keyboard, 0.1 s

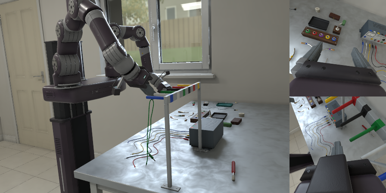R 20 161 928, 53 72 45, 64 0 -76, 0. L 178 283 1513, 72 61 -32, -38 -3 -92, 94. Base. Camera 1243, -1 18 98, 100 6 0

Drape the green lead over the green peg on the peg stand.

R> d3 r13 s4
